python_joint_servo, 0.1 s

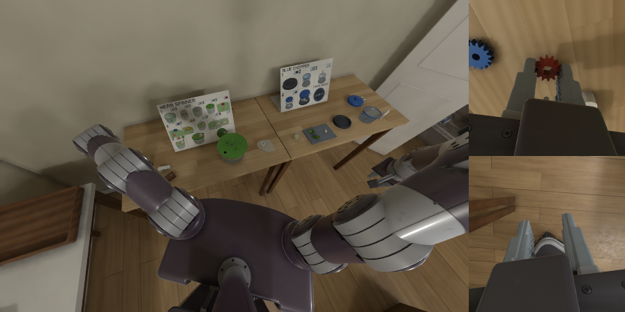R joints 46 9 17 115 -1 18 0, 337 -475 317, 23 -25 -94, -72 -70 1, 34. L joints 64 61 23 73 1 23 28, 254 584 34, 0 -1 -100, 100 6 0, 25. Torso joints 891. Base. Camera 8 16 871, 50 10 -86, 20 -98 0
right.servo_j([0.805, 0.165, 0.299, 2.011, -0.009, 0.319, 0.000])
right.gripper.move(0.034)
left.servo_j([1.119, 1.060, 0.410, 1.266, 0.016, 0.408, 0.493])
left.gripper.move(0.025)
torso.move(0.891)
base.move(0.000, 0.000, 0.000)

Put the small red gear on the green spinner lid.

right.servo_j([0.805, 0.166, 0.299, 2.010, -0.009, 0.320, -0.001])
left.servo_j([1.053, 0.947, 0.448, 1.374, 0.015, 0.376, 0.489])
left.gripper.move(0.000)
